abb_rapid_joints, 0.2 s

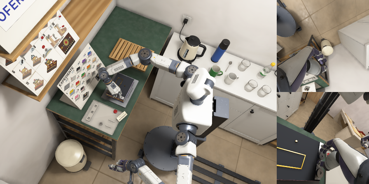R joints 79 22 -98 54 123 -94 -124, 553 -141 88, -2 5 -100, -89 46 4, 32, tips 15 23 124, 24 70 125, 7 70 126, -10 40 66, -21 39 59. L joints 46 95 -71 131 46 -43 -125, 463 403 159, 95 -3 -31, 31 1 95, 10, tips 15 -34 124, 24 -59 125, 7 -60 125, -10 -40 66, -21 -39 59. Torso joints 778. Camera 398 645 1703, -1 -46 -89, -98 -17 10
T_ROB_R: MoveAbsJ [79.3,22.3,-97.9,54.3,123.2,-94.1,-124.0], vmax, fine, tool0;
T_ROB_R: g_MoveTo 32.0;
T_ROB_R: Set_thumb [15.3,23.1,124.3];
T_ROB_R: Set_index [24.0,69.9,125.2];
T_ROB_R: Set_middle [6.7,70.4,125.5];
T_ROB_R: Set_ring [-9.7,40.4,66.2];
T_ROB_R: Set_little [-21.0,38.9,59.3];
T_ROB_L: MoveAbsJ [45.6,95.0,-71.0,130.6,45.9,-43.2,-124.6], vmax, fine, tool0;
T_ROB_L: g_MoveTo 9.9;
T_ROB_L: Set_thumb [15.2,-34.4,124.4];
T_ROB_L: Set_index [23.5,-59.1,125.1];
T_ROB_L: Set_middle [6.6,-59.6,125.1];
T_ROB_L: Set_ring [-10.0,-40.3,65.6];
T_ROB_L: Set_little [-21.2,-38.9,59.3];
Set_torso [777.6];

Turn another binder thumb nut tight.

T_ROB_R: MoveAbsJ [80.6,14.5,-101.2,47.7,116.1,-104.7,-143.5], vmax, fine, tool0;
T_ROB_R: g_MoveTo 32.2;
T_ROB_R: Set_thumb [15.6,23.7,124.3];
T_ROB_R: Set_index [24.0,70.7,125.2];
T_ROB_R: Set_ring [-9.8,40.2,65.9];
T_ROB_R: Set_little [-21.6,38.8,59.3];
T_ROB_L: MoveAbsJ [45.6,95.0,-71.0,130.7,45.9,-43.1,-124.6], vmax, fine, tool0;
T_ROB_L: g_MoveTo 9.8;
T_ROB_L: Set_index [23.5,-58.9,125.1];
T_ROB_L: Set_middle [6.5,-60.4,125.2];
T_ROB_L: Set_ring [-10.1,-40.2,65.4];
T_ROB_L: Set_little [-20.9,-38.9,59.4];
